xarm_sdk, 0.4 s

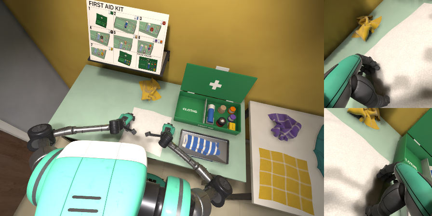R 421 -110 19, 0 1 -100, 100 1 0, 73, tips 15 3 125, 21 91 126, 4 91 125, -13 92 122, -28 93 108. L 424 126 18, 1 0 -100, -99 11 -1, 66, tips 15 -8 125, 21 -88 126, 4 -89 126, -12 -92 121, -27 -93 108. Base. Camera 53 -128 1019, 48 7 -87, 24 -97 5
right.set_servo_cartesian([421.3, -109.7, 19.0, -179.9, -0.3, 90.5])
right.set_gripper_position(646)
right.move_thumb(14.8, 2.6, 124.7)
right.move_index(20.6, 90.6, 125.8)
right.move_middle(4.0, 90.6, 125.4)
right.move_ring(-12.6, 91.6, 121.5)
right.move_little(-28.1, 92.7, 107.6)
left.set_servo_cartesian([424.5, 126.5, 18.2, -179.4, -0.1, -96.0])
left.set_gripper_position(582)
left.move_thumb(14.9, -8.0, 125.0)
left.move_index(21.2, -88.4, 125.6)
left.move_middle(4.1, -89.1, 125.6)
left.move_ring(-12.2, -91.7, 121.3)
left.move_little(-27.4, -93.2, 107.5)
base.move(0.0, 0.0, 0.0)

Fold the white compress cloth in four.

right.set_servo_cartesian([420.5, -109.4, 11.3, -179.9, -0.3, 90.5])
right.set_gripper_position(642)
right.move_thumb(15.0, 2.9, 124.9)
right.move_index(20.6, 90.5, 125.8)
right.move_ring(-12.6, 91.4, 121.6)
right.move_little(-28.1, 92.6, 107.6)
left.set_servo_cartesian([424.7, 126.6, 11.0, -179.5, -0.1, -96.1])
left.set_gripper_position(642)
left.move_thumb(14.9, -3.0, 124.9)
left.move_index(21.1, -91.0, 125.8)
left.move_middle(4.1, -90.8, 125.6)
left.move_ring(-12.2, -92.1, 121.3)
left.move_little(-27.3, -93.2, 107.6)
